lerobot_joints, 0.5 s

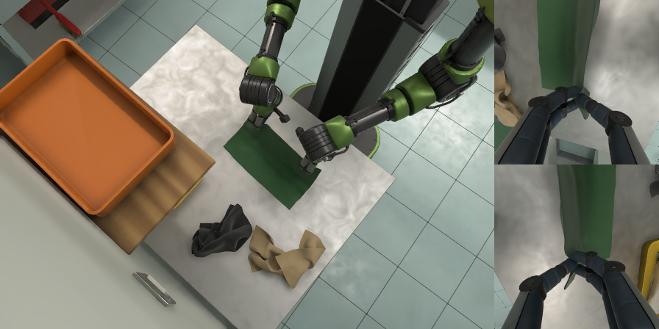R joints -25 -13 98 13 -108 29, 332 -92 911, 24 0 -97, 97 -5 24, 0, tips 0 -9 145, 12 2 146, -12 2 146. L joints -23 -12 97 9 -110 22, 341 107 911, 24 0 -97, -97 5 -24, 0, tips 0 8 145, 12 -4 147, -12 -3 147. Torso joints 842. Base. Camera 729 210 2141, -21 -19 -96, -66 75 0
{"right_j1.pos": -25.1, "right_j2.pos": -12.5, "right_j3.pos": 97.9, "right_j4.pos": 13.1, "right_j5.pos": -108.1, "right_j6.pos": 29.2, "right_grip.pos": 0, "right_thumb_x.pos": 0.0, "right_thumb_y.pos": -9.0, "right_thumb_z.pos": 144.6, "right_index_x.pos": 11.5, "right_index_y.pos": 2.5, "right_index_z.pos": 145.7, "right_middle_x.pos": -11.5, "right_middle_y.pos": 2.1, "right_middle_z.pos": 146.3, "left_j1.pos": -22.9, "left_j2.pos": -11.8, "left_j3.pos": 97.2, "left_j4.pos": 8.9, "left_j5.pos": -110.2, "left_j6.pos": 21.6, "left_grip.pos": 0, "left_thumb_x.pos": 0.0, "left_thumb_y.pos": 8.0, "left_thumb_z.pos": 145.4, "left_index_x.pos": 11.5, "left_index_y.pos": -3.8, "left_index_z.pos": 147.1, "left_middle_x.pos": -11.5, "left_middle_y.pos": -2.8, "left_middle_z.pos": 146.7, "t1.pos": 842.3, "forward.pos": 0.0, "left.pos": 0.0, "turn_left.pos": 0.0}

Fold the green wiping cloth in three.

{"right_j1.pos": -27.3, "right_j2.pos": -15.2, "right_j3.pos": 111.7, "right_j4.pos": 8.4, "right_j5.pos": -110.5, "right_j6.pos": 29.8, "right_grip.pos": 0, "right_thumb_x.pos": 0.0, "right_thumb_y.pos": 15.3, "right_thumb_z.pos": 130.5, "right_index_x.pos": 11.5, "right_index_y.pos": -13.9, "right_index_z.pos": 136.7, "right_middle_x.pos": -11.5, "right_middle_y.pos": -16.0, "right_middle_z.pos": 136.1, "left_j1.pos": -24.0, "left_j2.pos": -16.4, "left_j3.pos": 112.7, "left_j4.pos": 6.5, "left_j5.pos": -110.9, "left_j6.pos": 25.1, "left_grip.pos": 0, "left_thumb_x.pos": 0.0, "left_thumb_y.pos": -17.9, "left_thumb_z.pos": 130.7, "left_index_x.pos": 11.5, "left_index_y.pos": 17.5, "left_index_z.pos": 136.3, "left_middle_x.pos": -11.5, "left_middle_y.pos": 17.2, "left_middle_z.pos": 135.9, "t1.pos": 842.3, "forward.pos": 0.1, "left.pos": 0.0, "turn_left.pos": 0.0}
